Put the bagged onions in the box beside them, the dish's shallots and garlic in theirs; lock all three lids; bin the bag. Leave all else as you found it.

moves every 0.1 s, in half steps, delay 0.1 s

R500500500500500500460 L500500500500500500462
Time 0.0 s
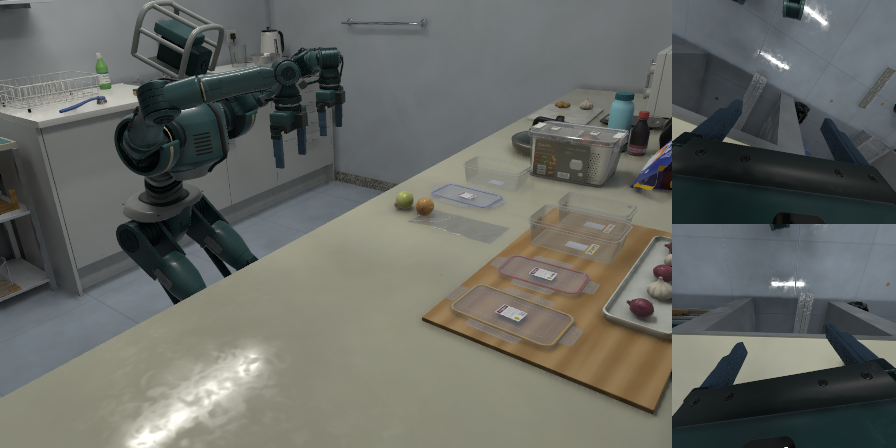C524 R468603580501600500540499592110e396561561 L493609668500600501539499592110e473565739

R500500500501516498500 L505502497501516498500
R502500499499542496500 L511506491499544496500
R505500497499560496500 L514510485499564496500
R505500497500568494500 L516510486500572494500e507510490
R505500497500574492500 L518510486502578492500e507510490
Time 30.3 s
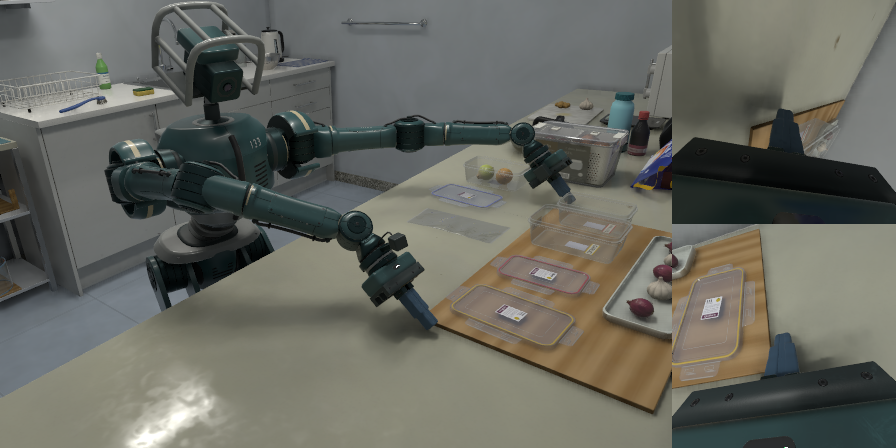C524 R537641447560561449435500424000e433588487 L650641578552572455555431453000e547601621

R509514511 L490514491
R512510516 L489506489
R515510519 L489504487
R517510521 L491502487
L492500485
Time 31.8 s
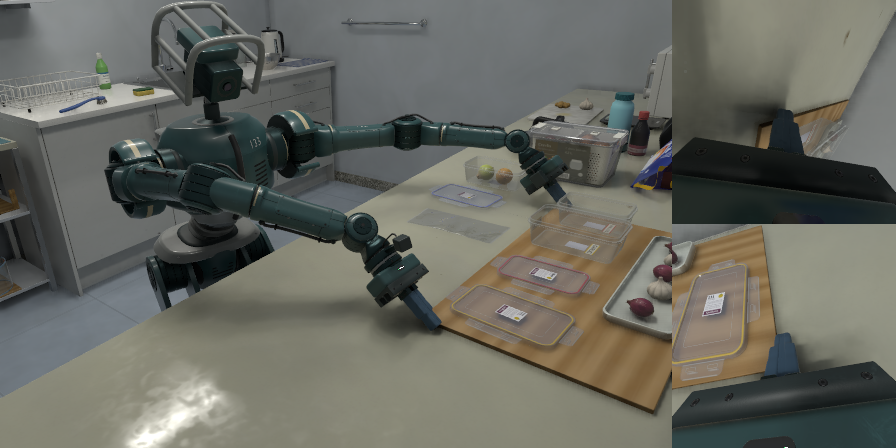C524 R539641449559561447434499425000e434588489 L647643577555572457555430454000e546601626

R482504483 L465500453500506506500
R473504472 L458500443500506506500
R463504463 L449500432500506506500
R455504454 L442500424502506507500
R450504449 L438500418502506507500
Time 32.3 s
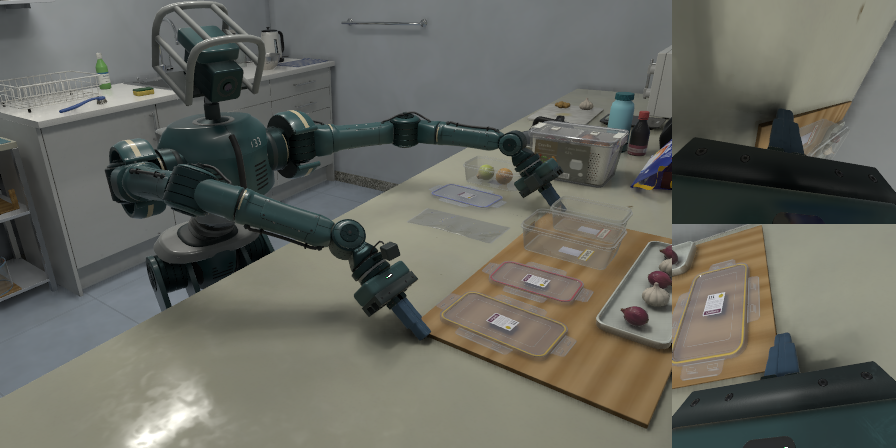C524 R532641441560561448434499425000e429587484 L640643569553574458557433452000e546600629

R449504446 L436500416502504507500
R449504446 L434500417500504508500e501486488
R448504448 L434500417500506508500
R448504448 L434500417502506507500
R448504448e452512472 L434500417502506507500
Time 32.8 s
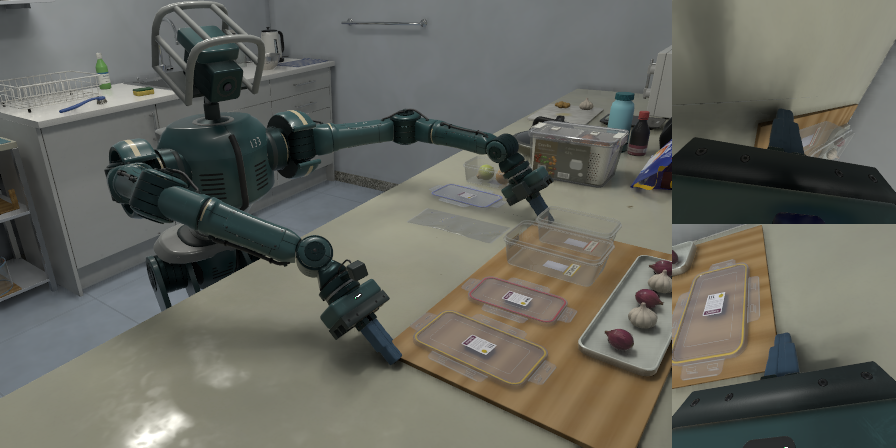C524 R516641423560561448434499425000e415586474 L625643551549578462560438449000e546597627

R449504446 L434500417500506508500
R451504447501498498500 L434500417500504508500
R451504447 L434500417502504507500
R451504447 L433500419502506507500
R448504448 L431500419500506508500e503486459
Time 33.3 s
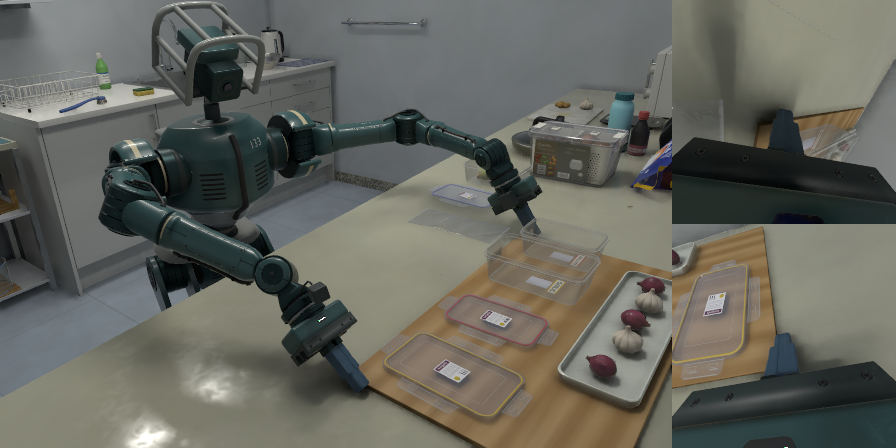C524 R502641408560560447434500425000e403590468 L611643535546582465563443447000e547595619

R448504450 L430502422500506508500
R442504457 L424500429500506508500
R436504470 L419500442502504509500
R430506489503498503500 L411500463502504509500
R427506509505498505500e434478492 L407500482504506509500
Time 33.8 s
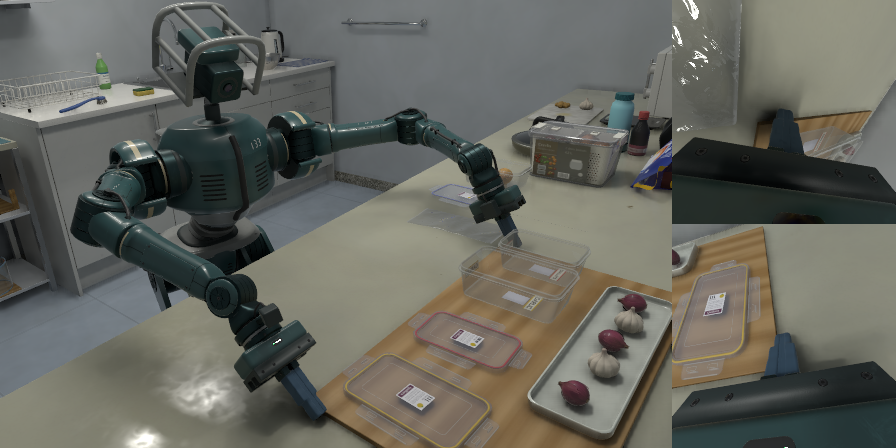C524 R487641397560560447434500425000e394592465 L596643524542585468565447446000e548593613

R431506531509498507500 L411500506505506512500
R433506546510498507500 L414500519505506512500
R434506558510498509500 L417500531505504512500
R436506565511498511500 L419500536506504514500
R439506568512498510500 L423500539506504514500
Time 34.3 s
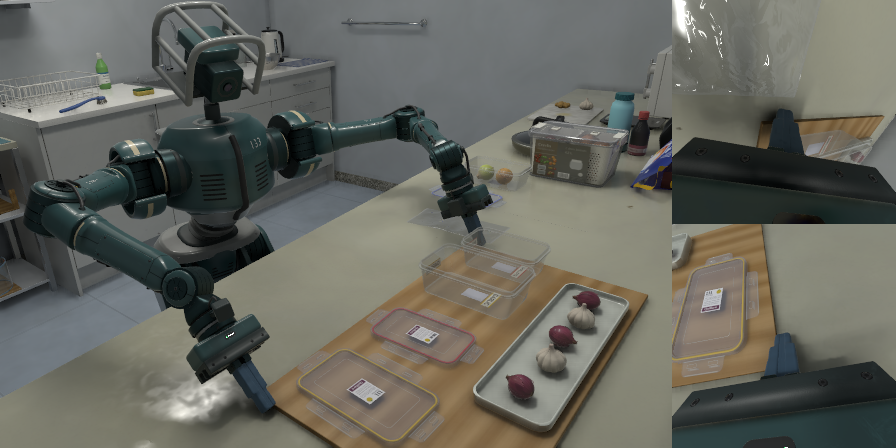C524 R468641403556565449434499425000e375586465 L577644530535590473569456442000e547593619

R441506569512498510500 L425500539505504512500
R441506569512498510500 L424500541505504512500e492498537
R441504569512498508500e436502515 L424500541507504512500
R441504569512496508500e431512518 L424500541506504514500
R441504569512496510500e434508521 L424500541506504514500
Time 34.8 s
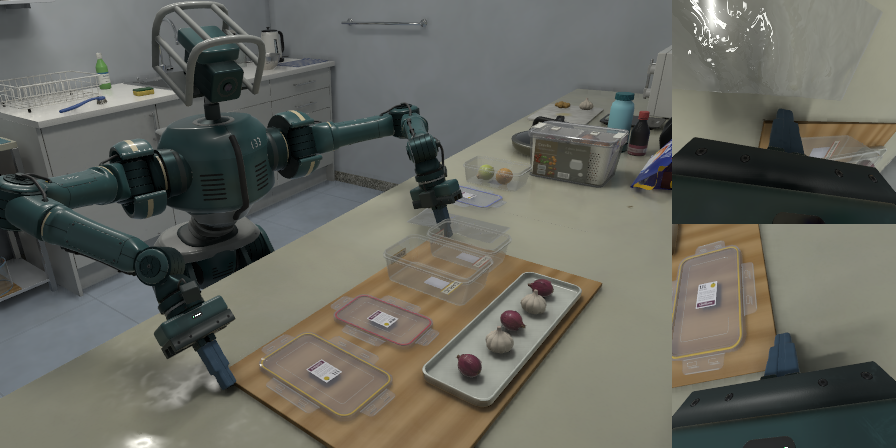C524 R450642417551573454434498425000e354585469 L559644545526594480572467439000e545593631

R441504571514498510500e442502523 L424500541507504512500
R441504569514498508500e443504526 L426500542507502512500
R441504569514496508500 L426500542505502512500
R441504569514496508500 L424500541505504512500
R444504567512496508500 L427502540504504514500
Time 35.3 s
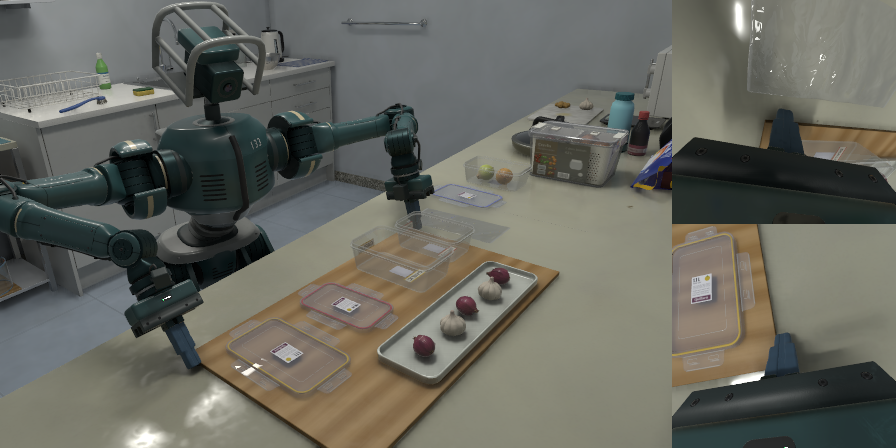C524 R433642430545579458434498425000e338588476 L542644558518597487574478437000e542596639

R451504563512496508500 L434502536505502512500
R459502557512496508500 L441502531505502512500
R467502551511496505500 L447502525503502511500
R476502543509496505500 L455502519502502509500
R483502537 L463502514502504507500
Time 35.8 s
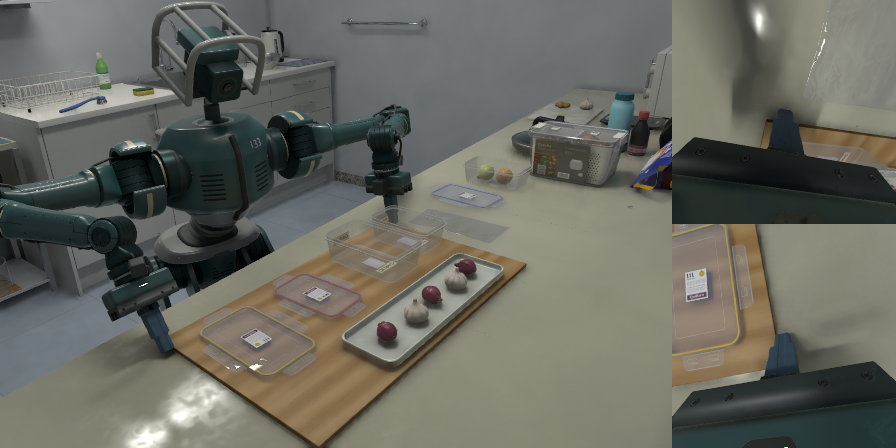C524 R421642440540583462433498426000e327593483 L530644567512599492576486436000e540597644

R496502528
R504502522506496500500 L484502498498502506500
hold
hold
hold
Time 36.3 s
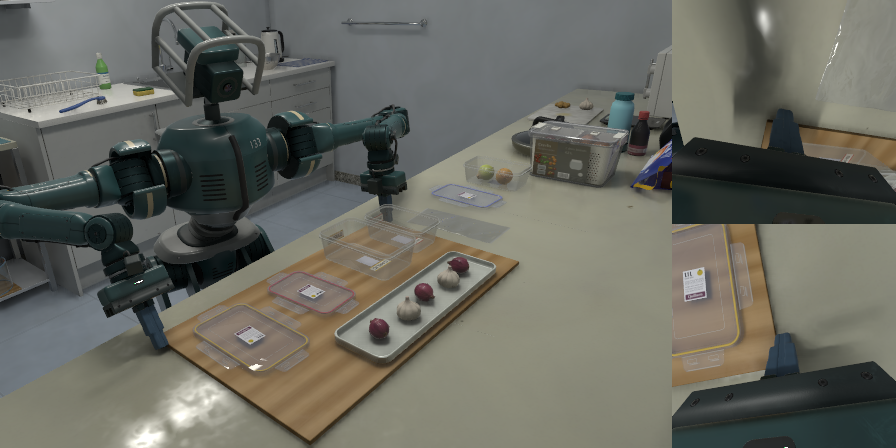C524 R419642441539584462433498426000e326594484 L528644568511599494576487436000e539598645

hold
hold
hold
R504498514 L498488506
R500492508 L508472517
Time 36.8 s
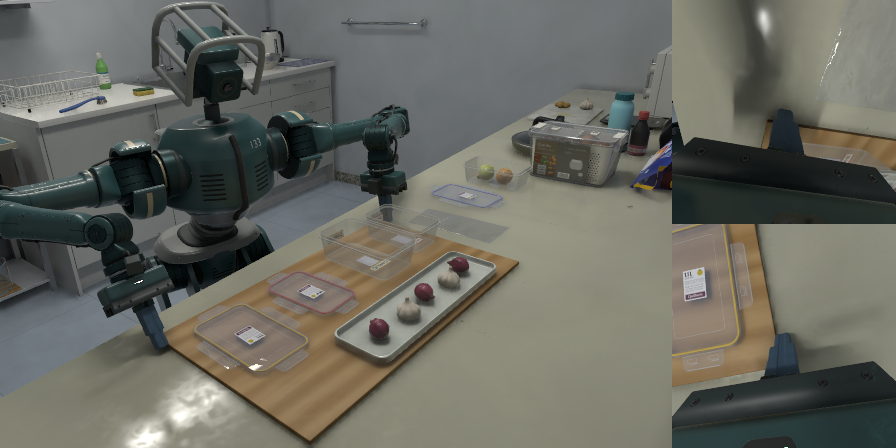C524 R419642441539584463434498425000e326594484 L528644569510599493576488436000e539598646

R495488503 L514438516
R491484493 L510412509498502501500
R491482489 L499404496501510498500
R492476492 L494412484502518494500
R495470495 L489438472503526490500e516456457
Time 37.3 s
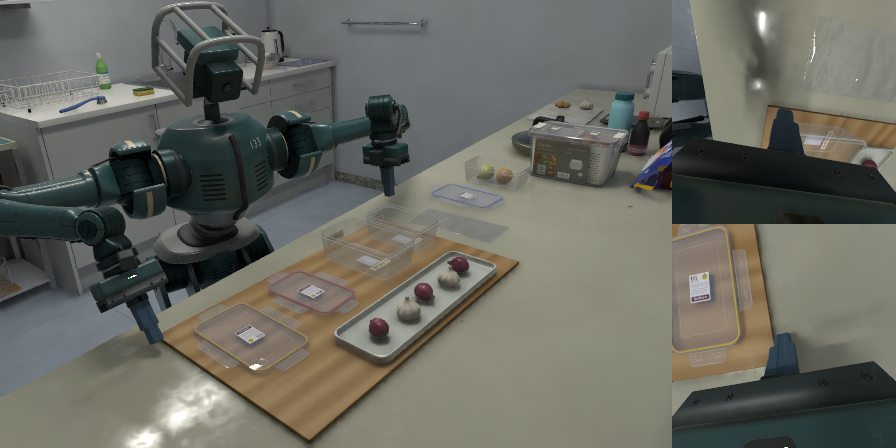C524 R418637440540585465435500424000e325594485 L529622569511599492571487430000e540594643

R499464498 L485464465504532487500
R499460498 L482476460504536487500
R499460498 L482478460503536488500
R498458499501502502500 L480478459503534488500
R499460502503506503500 L480478459502534486500
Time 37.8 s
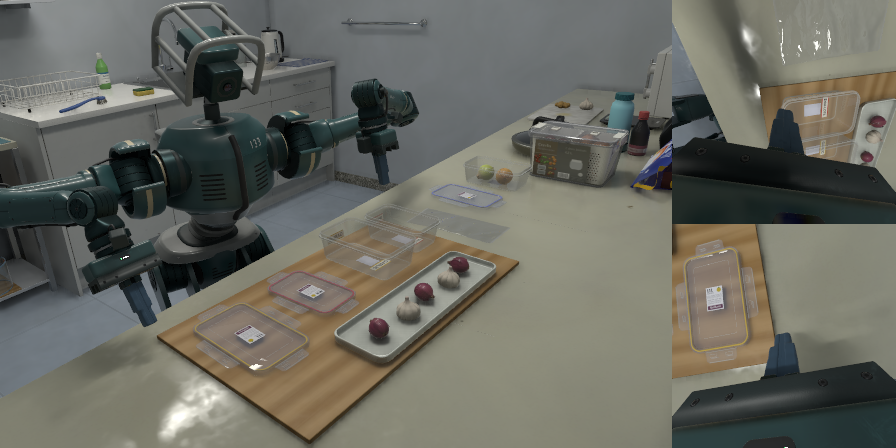C524 R417628440540585465435500424000e325593485 L525615560518598491547483413000e543585633

R501460502503506503500 L482478460502536486500
R499460502503506503500 L482476460503536488500
R499464504503508503500 L480476459503536488500
R501470504505510504500 L480476459501536488500
R502474507505510504500 L480478459501536488500
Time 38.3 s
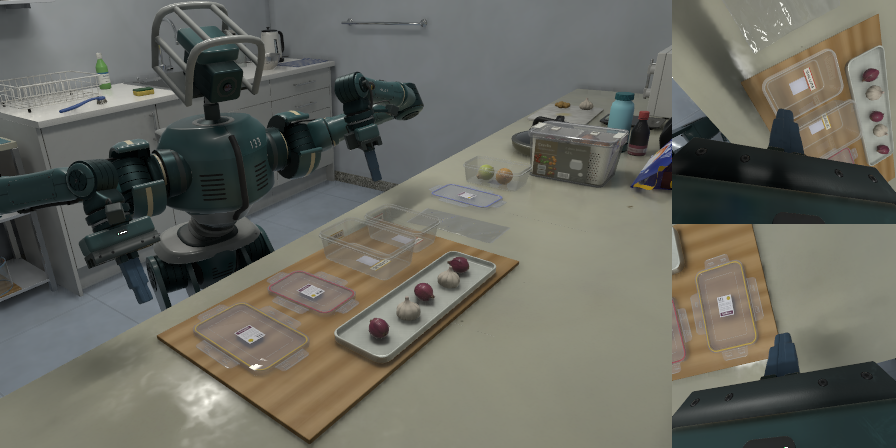C524 R417618441535587466430501429000e328589483 L520609549526595486513482403000e544577620

R502478509507512506500 L483476458502534486500e492470460
R501480511507512506500 L481476457504534487500
R501480511507512506500 L480476459503536488500
R502482509505512505500 L480478459501536488500
R502482509505514504500 L481476457501536488500
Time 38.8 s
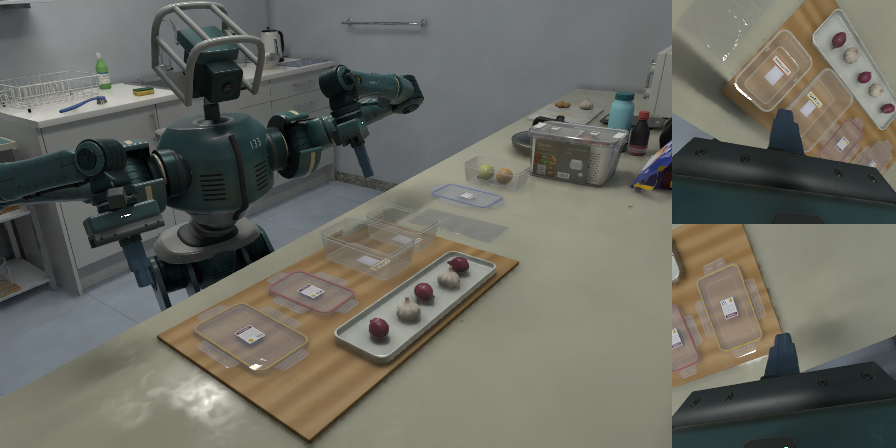C524 R417612443527591468422501437000e332583481 L515602538531593479478485404000e542570608

R502482509507514504500 L479476457504536487500
R502480509507512506500 L478476459504534487500
R502482509507510506500 L480476459501534488500
R502484509505510504500 L480476459501536488500e487482473
R500486506505510504500 L479476457501536488500
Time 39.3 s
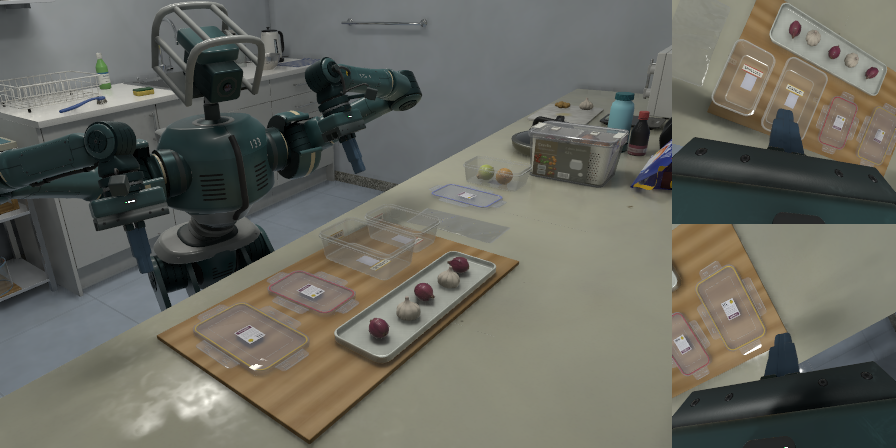C524 R418607446519594471415501447000e337577479 L509595525534589469444493418000e539565597

R500488506505508504500 L478476459501534488500
R500488506503508503500 L483482466503530488500
R500488506503506503500 L487486473502524492500
R501492504 L492492483499514496500
R502498501
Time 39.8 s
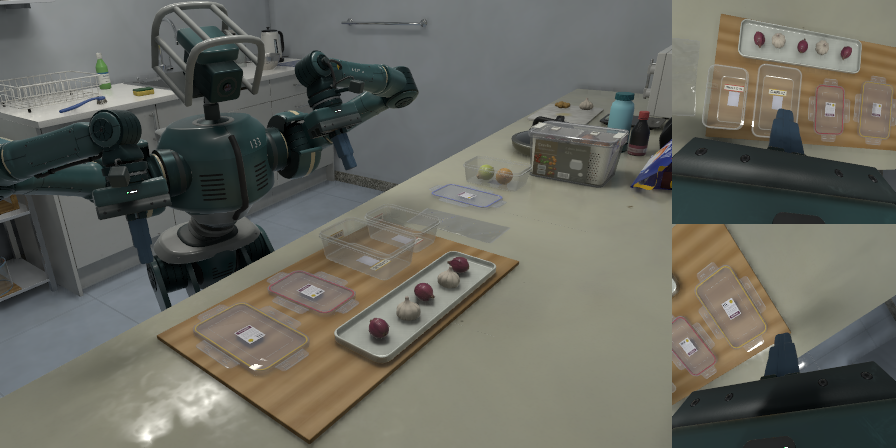C524 R418603447515595473412500452000e340575479 L505590517533587463425500433000e536563591

R500500500500502500500 L500500500
hold
hold
L518514486501488502540
L539528471504478507540
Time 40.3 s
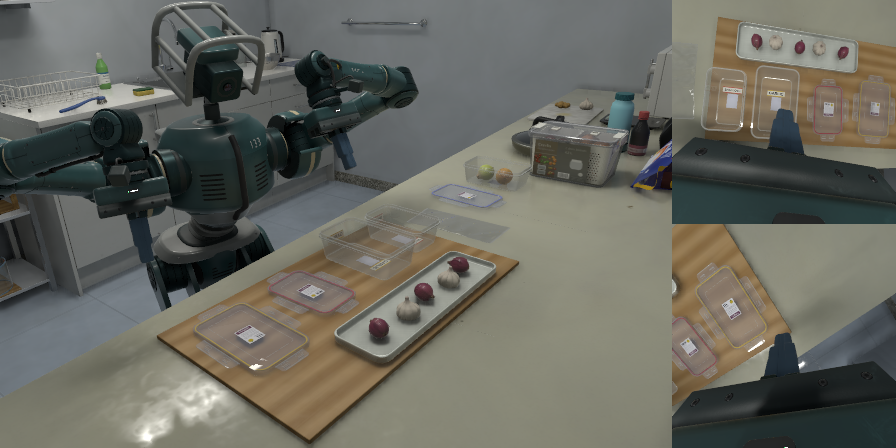C524 R418603447515595473412500453000e340574479 L505591517533587463426500433000e536563591

L553540459506472510540
L559542454506468510540e499516473
L561544453505466512540e498516470
L562546451503466511500
L562546451503466511500
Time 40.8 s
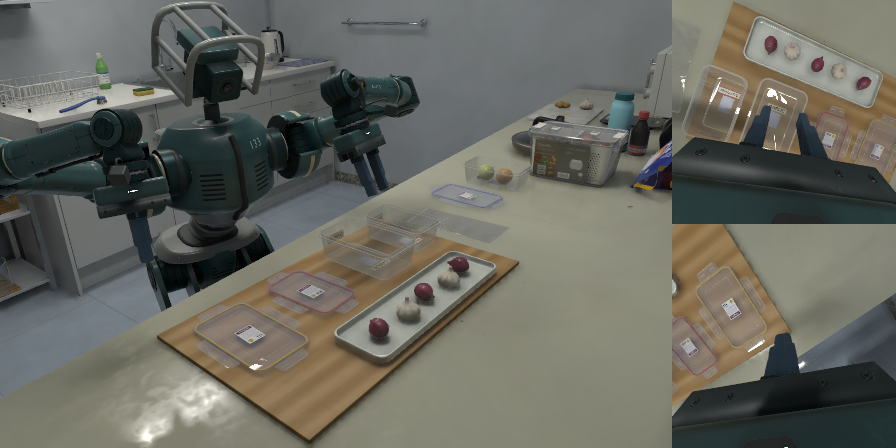C524 R418603447515595473412500453000e340575479 L520602505533591477448497415042e536567584

L562546451506466510500
L561546453506466510500
L559546452504466509500
L560544450503466511500
L557542452503468511500
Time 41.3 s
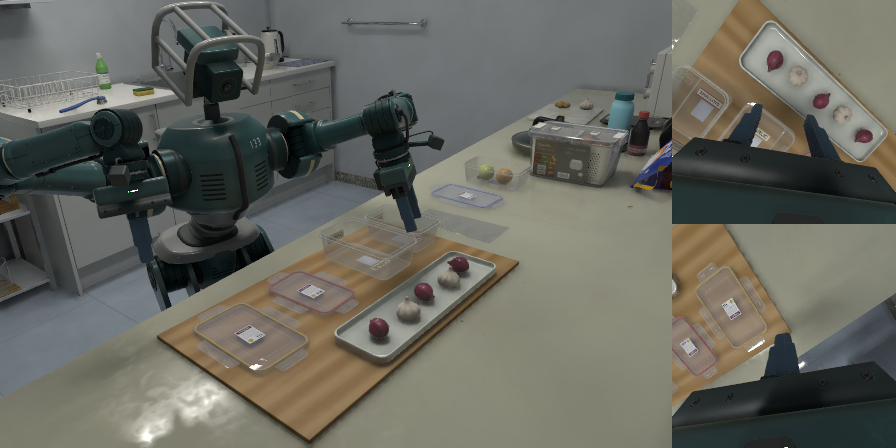C524 R418603447515595473412500453000e340574479 L538615491528596493481498402059e532576569

L549536458504472509500e468518445
L538528467503478505500
L522516481501488502500
hold
R500500500
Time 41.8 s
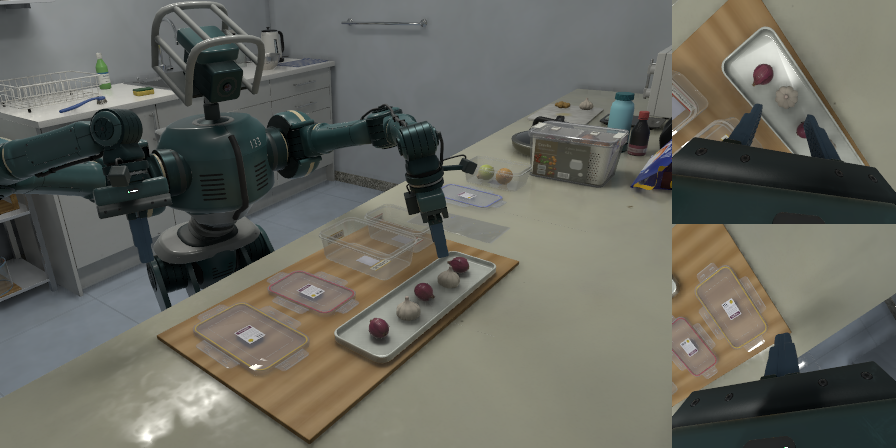C524 R418604447515595473412500453000e340574479 L547622484524597500497501400059e526580559

hold
hold
hold
L509516498499490504500
L518534497500482508500
L522550496501482511500
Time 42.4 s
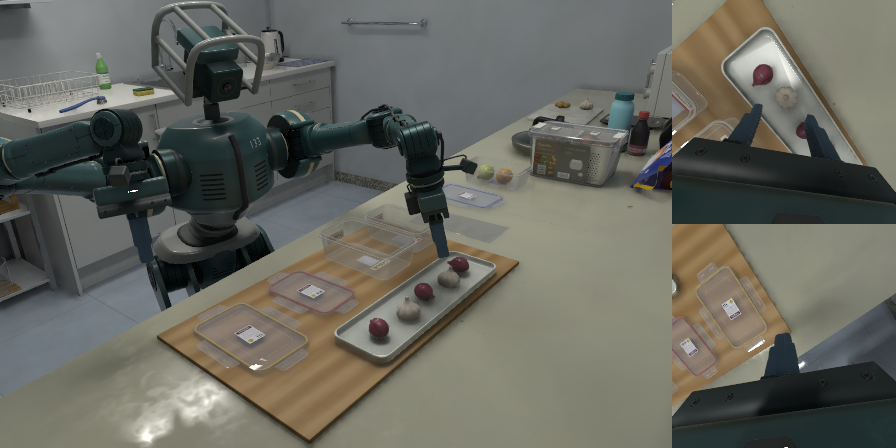C524 R418603447515595473412500453000e340574479 L548624484522597500502500400059e526582557

L519556497500486508500
L517558499499492504500
L513554499
L506532502
L502510501
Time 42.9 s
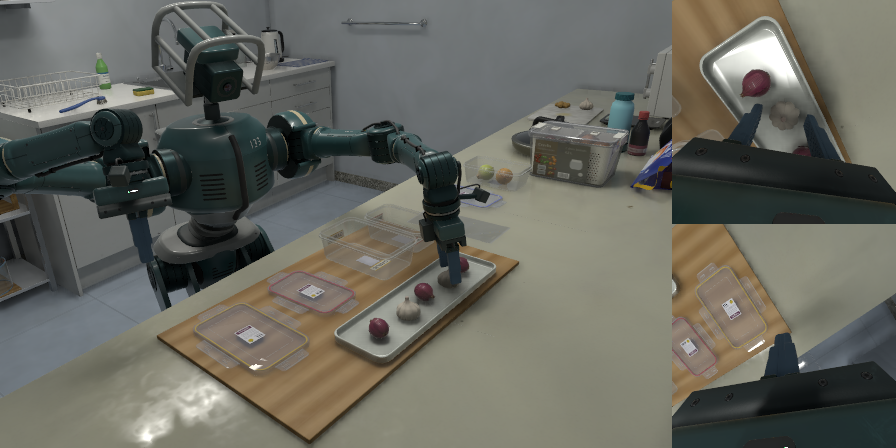C524 R418604447515595473412500453000e340574479 L552638484517598502511500401059e527589556

L500500500
hold
L498500499500500500496
hold
L500500500500500500496
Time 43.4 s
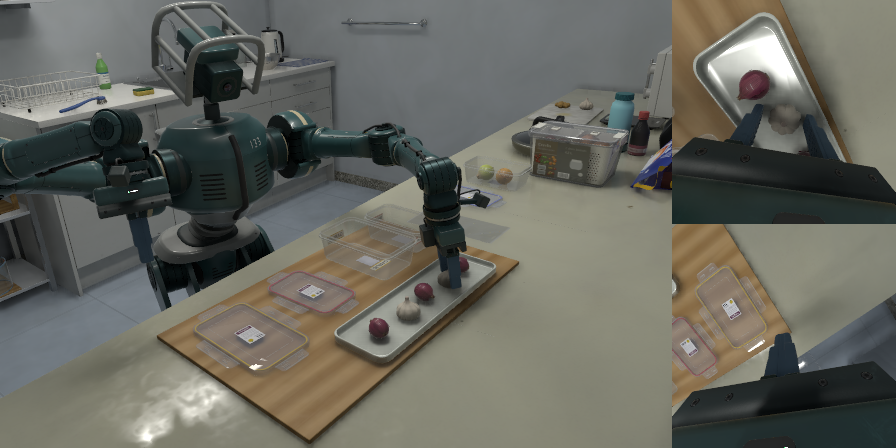C524 R418604447515595473412500453000e340574479 L552639484517598502510500401055e527589556

L500500500500500500496
L500500500500500500496
L500500500500500500496
L500500500500500500496
L500500500500500500496
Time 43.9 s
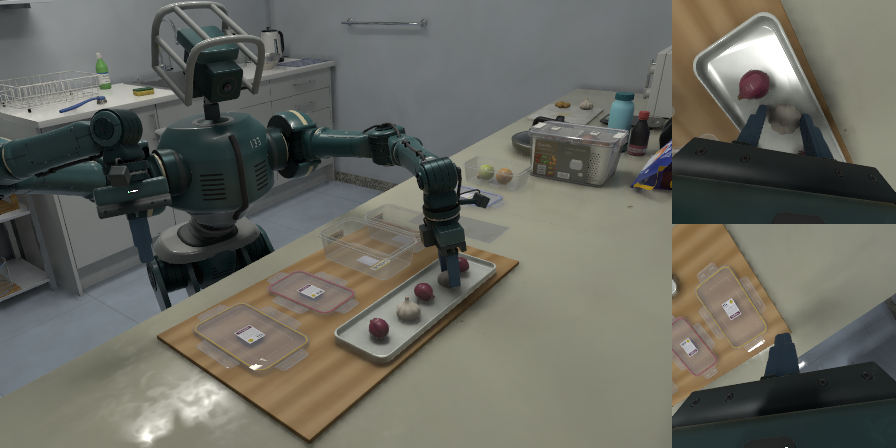C524 R418604447515595473412500453000e340574479 L552639484517598502510500401045e527589556

L500500500500500500496
L500500500500500500496
hold
L500500500500500500496
L500494500
L500468500
L500436500
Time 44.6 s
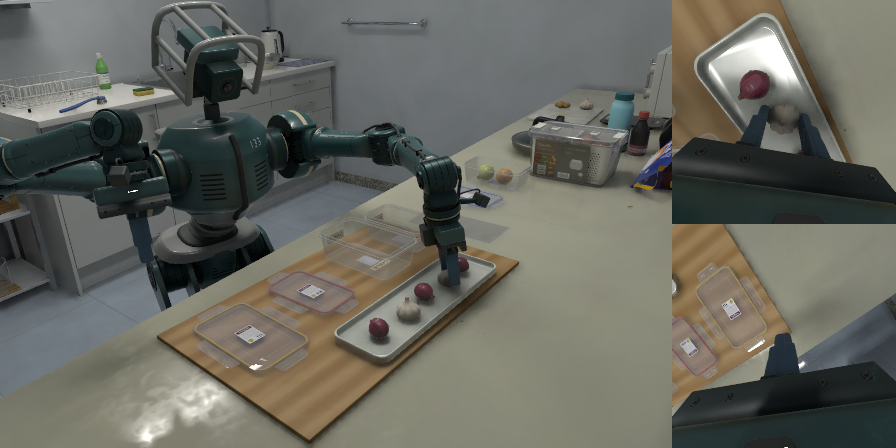C524 R418604447515595473412500453000e340574479 L552636484517598502511500401042e527588556

L492414506500504500500e487454501
L481410515500510500500e498448514
L461438529501518498500
L445472541501524498500
L432492550501530498500
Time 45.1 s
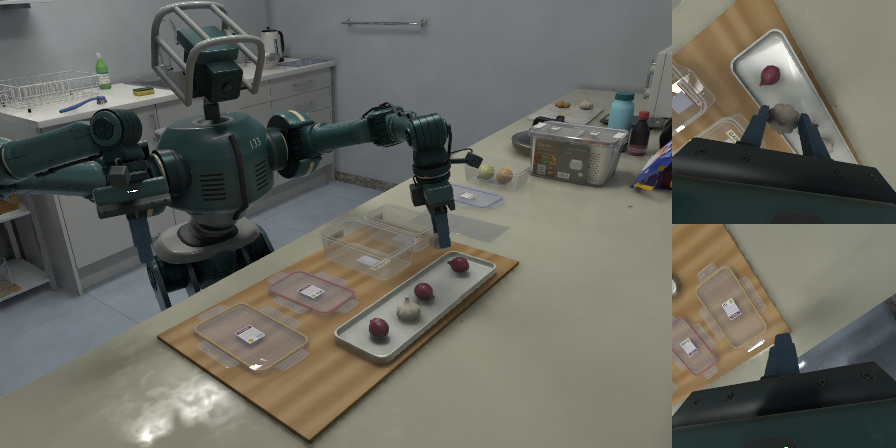C524 R418604447515595473412500453000e340574479 L544619489519598500498500400042e530578563

L424498556500534500500
L419502560500536500500e533492559
L419504560501536498500e525492553
L424504556501534498500e518496540
L435504546500528500500e513498529
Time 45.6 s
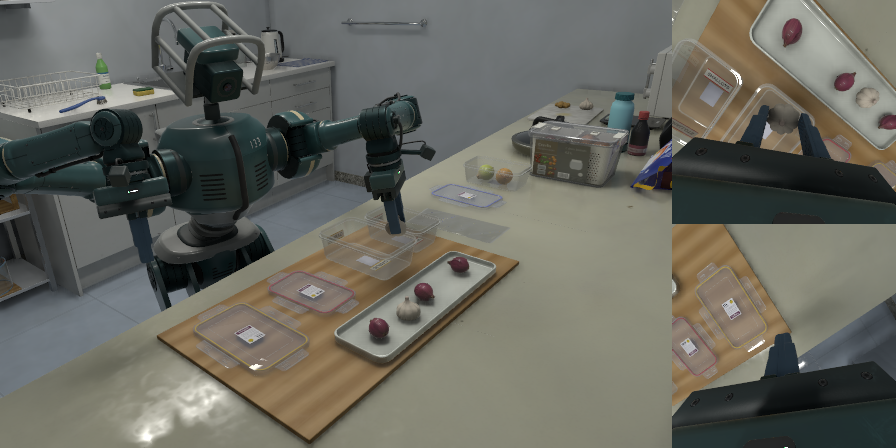C524 R418604447515595473412500453000e340575479 L524619504520598493467500406042e538577578

L456502529500518500500
L480502513502508501500
hold
hold
hold
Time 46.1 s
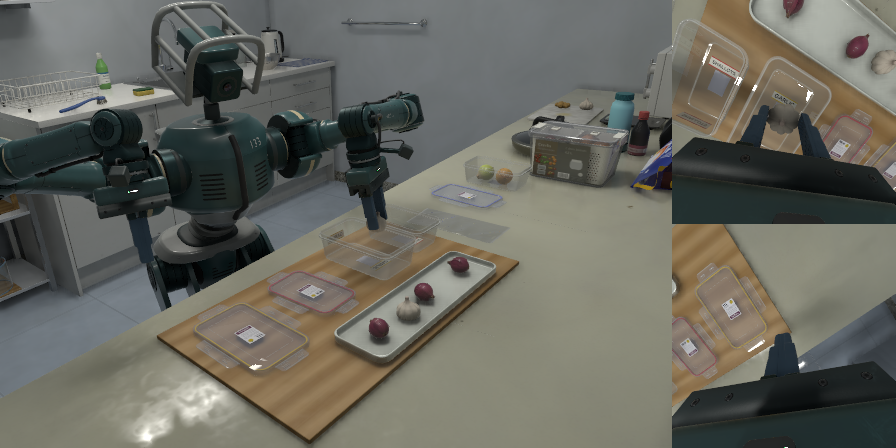C524 R418604447515595473412500453000e340574479 L518619508519598492459500409042e539576580

L500526500
L500552500
L500564500
L500562500
L500558500
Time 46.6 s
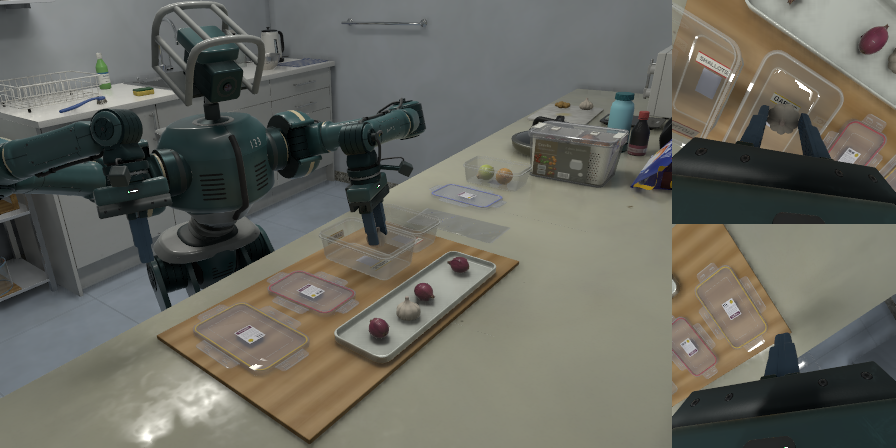C524 R418604447515595473412500453000e340574479 L518630508519598492459500409042e540581580

L500552500
L498532499
hold
L500500500
hold
L500500500500500500510
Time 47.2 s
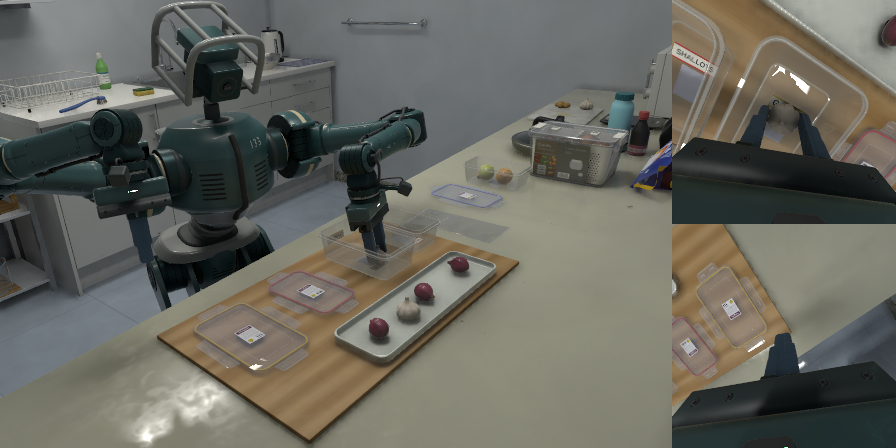C524 R418604447515595473412500453000e340574479 L518638508519598492459500409042e541586580

hold
hold
hold
L500494500
L500468500e496476505
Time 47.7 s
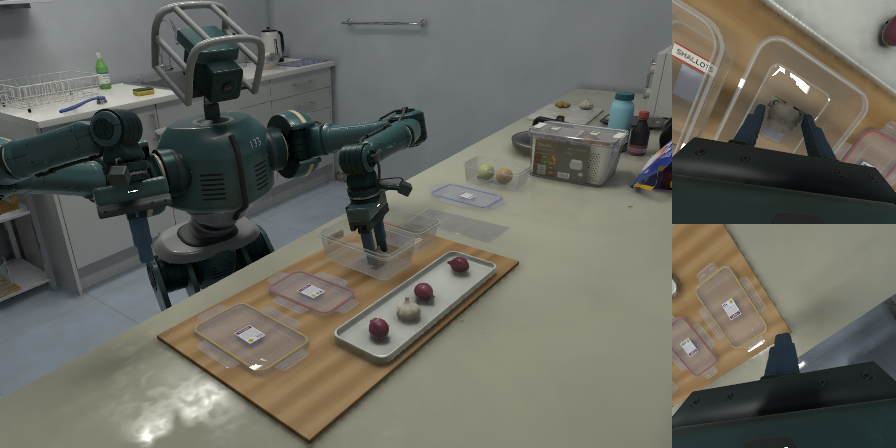C524 R418604447515595473412500453000e340574479 L518638508519598492459500409052e541586580

L501438498500502500500
L505418489498508499500
L513420477498514499500
L522452458500524500500
L528486444501532498500
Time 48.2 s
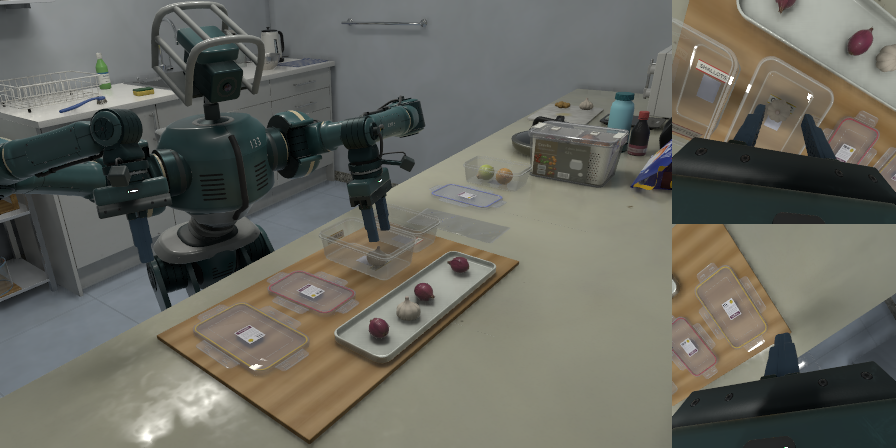C524 R418603447515595473412500453000e340574479 L520621504518598489452499412052e539578578

L532504436499536498500
L533504434496536499500
L533504434496536499500e484506468
L532504436497538497500
L532504436499538498500
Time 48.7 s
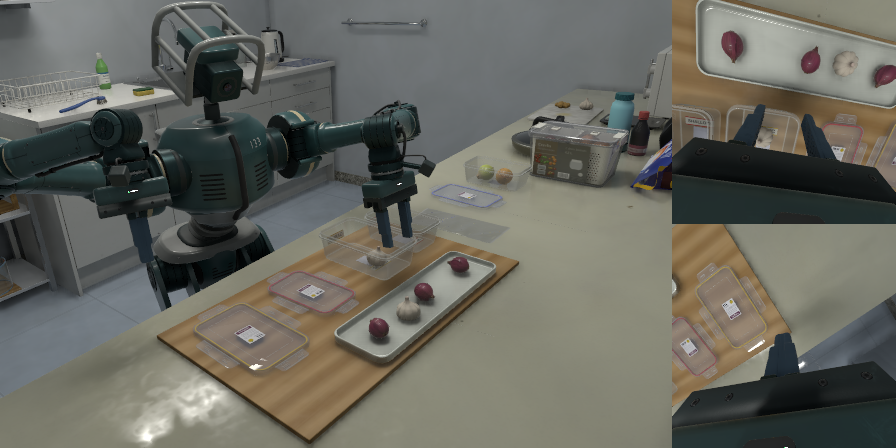C524 R418604447515595473412500453000e340575479 L528622488515597483426500433052e534581569

L532504438499536498500
L527502447496530499500
L520502458496524499500
L511502476498514499500
hold
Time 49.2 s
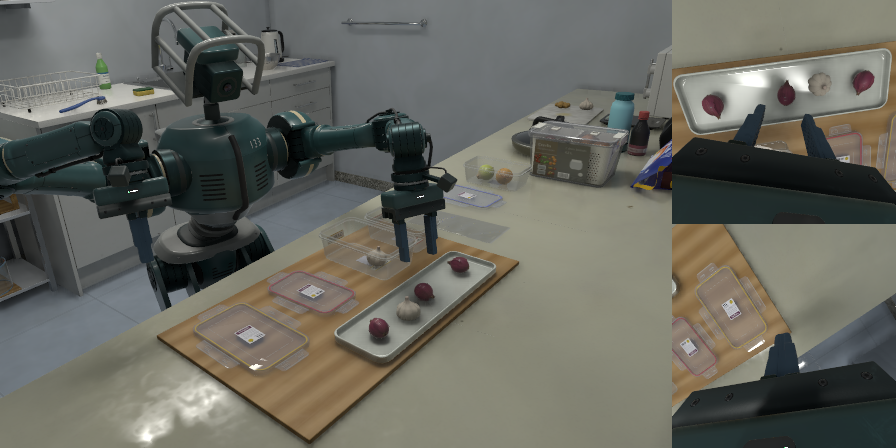C524 R418603447515595473412500453000e340574479 L535622474510597479410500456052e528583559

hold
hold
L504522495
L507544490
L508556488
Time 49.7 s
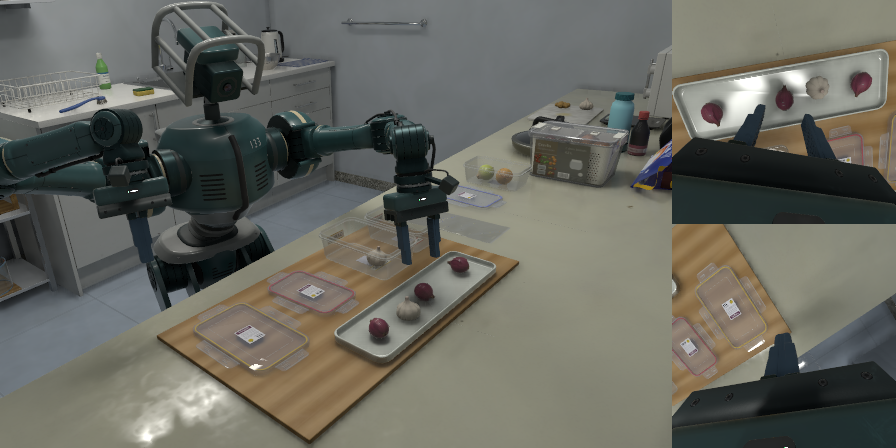C524 R418603447515595473412500453000e340575479 L536625473510597478410500456052e528586559

L506554487e498520491
L506554487
L505548489
L504530495
hold
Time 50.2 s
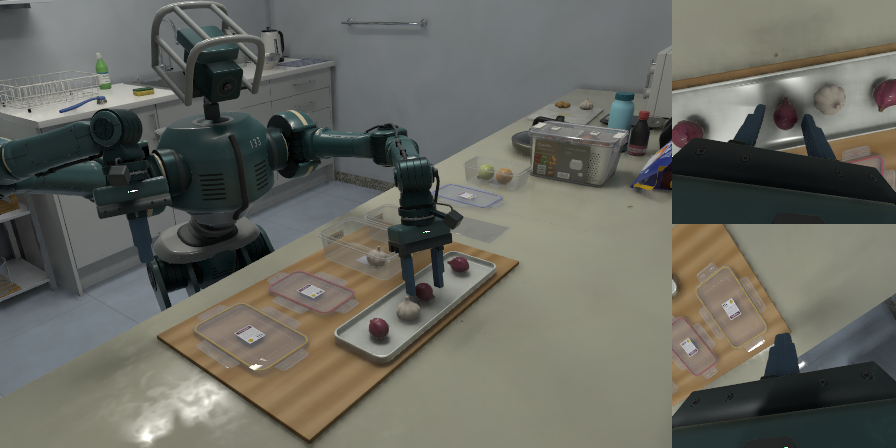C524 R418604447515595473412500453000e340574479 L537638470510597478410500457052e528591557

hold
hold
L500498500500500500496
hold
L500500500
L500500500500500500496
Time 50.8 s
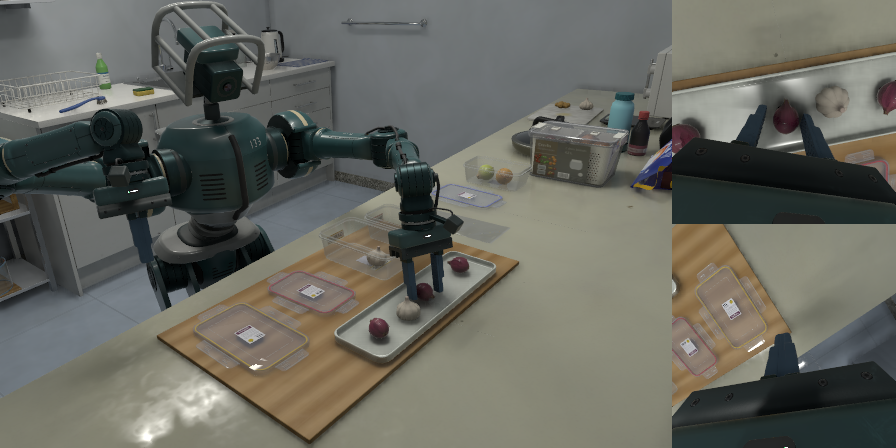C524 R418604447515595473412500453000e340574479 L537639470510597478410500457048e528591557

hold
L500500500500500500496
hold
L500500500500500500496
hold
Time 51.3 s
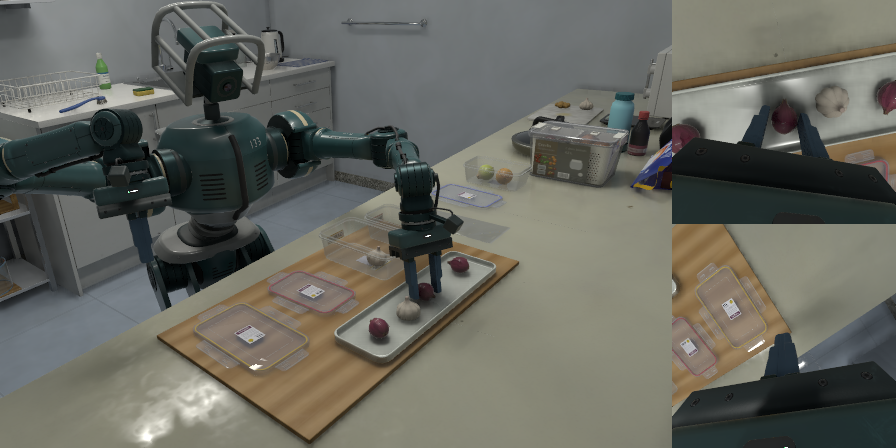C524 R418604447515595473412500453000e340574479 L537639470510597478410500457036e528591557

L500500500500500500496
hold
L500500500500500500496
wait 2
L500496500
L500472500
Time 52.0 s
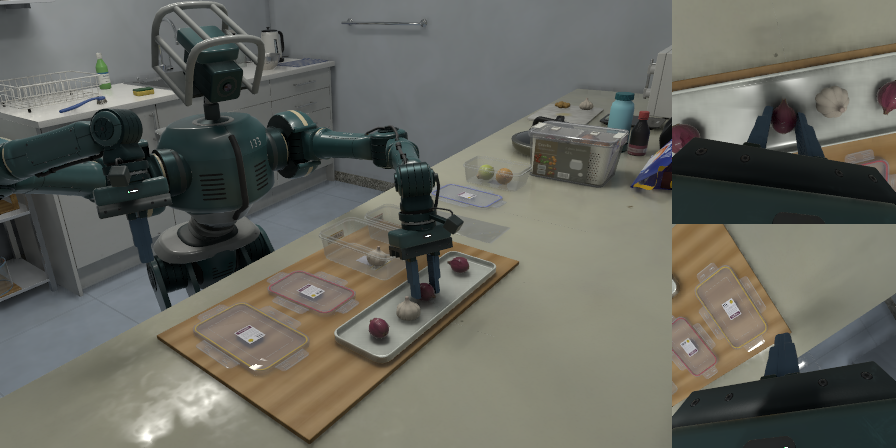C524 R418604447515595473412500453000e340574479 L538639470510597478410500457032e528591557

L500442500
L500418506
L500412516500498500500
L504434547502492501500e521462537
L507464579502486501500e548474572
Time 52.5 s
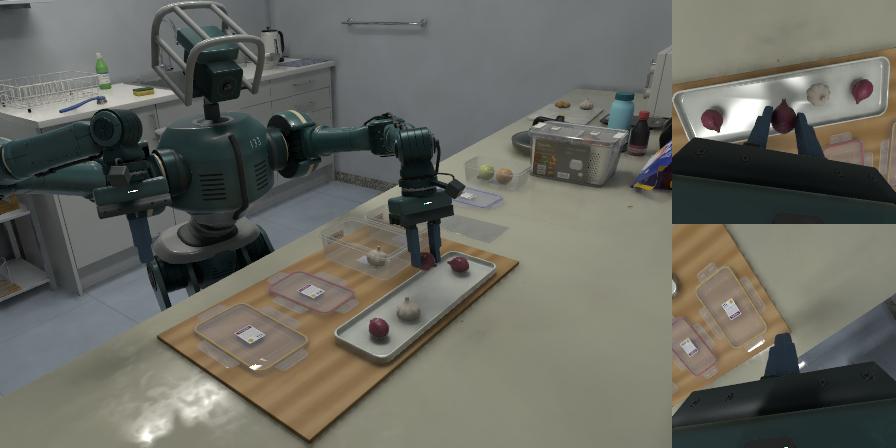C524 R418604447515595473412500453000e340574479 L537622472510597478411500455032e527584557

L510486596502482501500e558488589
L509498602502482501500e554498590
L507504602504482501500e545502592
L507504602503480503500
L507504602503480503500
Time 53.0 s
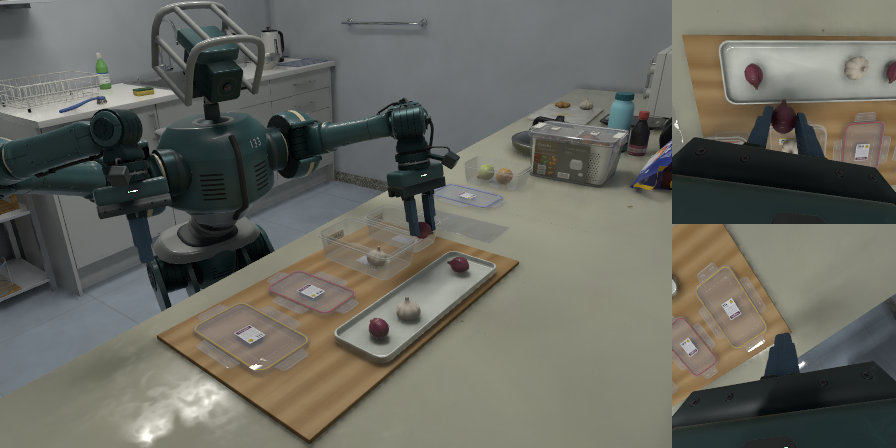C524 R418604447515595473412500453000e340574479 L540619501514597482420500440032e542581584

L507504602502482501500
L507504600502482501500
L508504596503482503500
L506504583503484503500
L504502566502488501500e502502559
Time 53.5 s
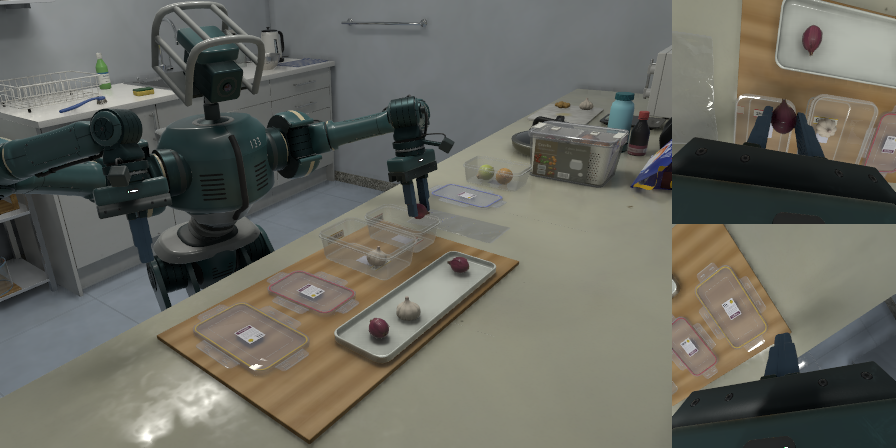C524 R418604447515595473412500453000e340574479 L542620526515598485431500428032e547584606

L502500536
L501500513
hold
hold
L500526500
L500550500
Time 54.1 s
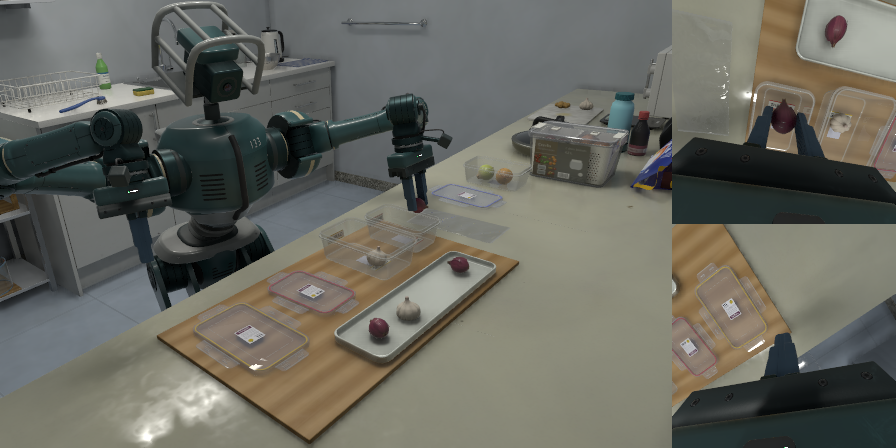C524 R418604447515595473412500453000e340574479 L542620531516598486433500426032e547584611

L502562501
L500562500500498500500
L499560502
L499552502
L499532502
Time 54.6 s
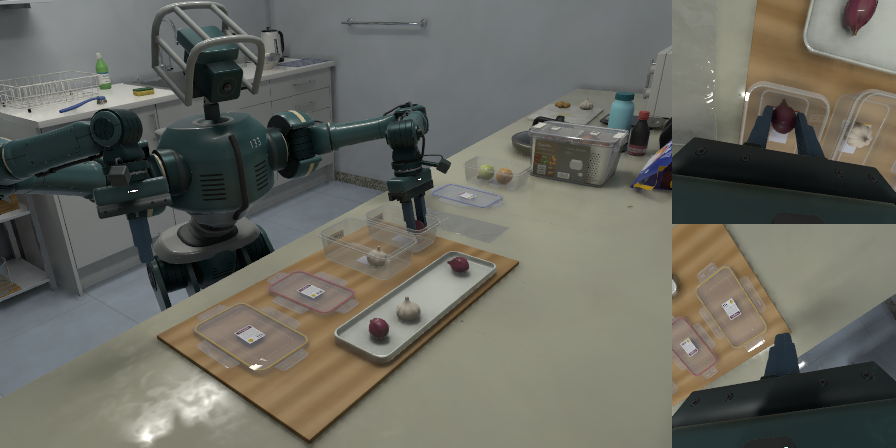C524 R418604447515595473412500453000e340574479 L542635531516598486433500425032e548590612

hold
L500500500
hold
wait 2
L500500500500500500510
hold
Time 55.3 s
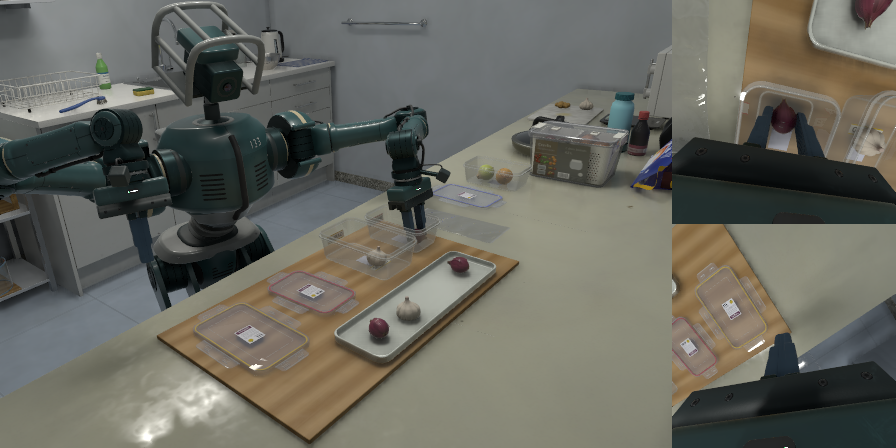C524 R418604447515595473412500453000e340574479 L542639531516598486433500426032e548592613

hold
hold
L500482500
L500450500
L503424488e496466486
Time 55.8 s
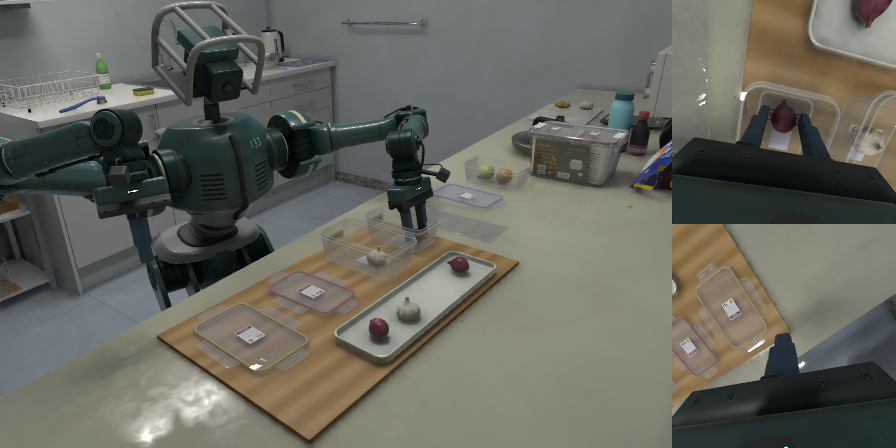C524 R418604447515595473412500453000e340574479 L542636531516598486433500425042e548590612

L512416472
L523436446500498500500
L533472420498494499500
L540496401497494497500
L544504396497494497500
